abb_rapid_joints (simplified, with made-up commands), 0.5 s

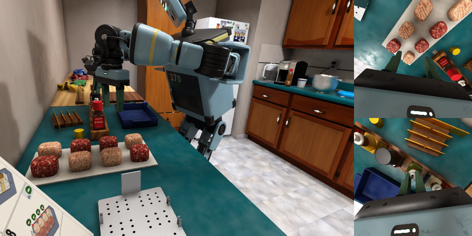R joints 107 51 -82 114 80 -82 34, 500 -208 154, 26 12 -96, 48 -87 2, 13. L joints 114 32 -84 76 91 -98 -121, 582 213 191, 0 -1 -100, 26 -97 1, 58. Torso joints 451. Base. Camera 826 826 378, -62 -72 -32, -77 63 7
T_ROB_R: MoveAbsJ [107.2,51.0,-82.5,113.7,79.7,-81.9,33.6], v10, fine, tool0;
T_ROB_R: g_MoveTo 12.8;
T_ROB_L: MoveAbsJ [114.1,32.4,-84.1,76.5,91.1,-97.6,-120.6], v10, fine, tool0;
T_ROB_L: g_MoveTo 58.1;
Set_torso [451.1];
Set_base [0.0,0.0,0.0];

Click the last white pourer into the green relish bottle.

T_ROB_R: MoveAbsJ [107.4,50.9,-82.3,113.9,80.3,-82.8,33.4], v10, fine, tool0;
T_ROB_R: g_MoveTo 25.2;
T_ROB_L: MoveAbsJ [114.5,32.6,-84.0,76.8,91.2,-97.8,-120.4], v10, fine, tool0;
Set_torso [450.2];
Set_base [-0.2,-0.1,0.0];
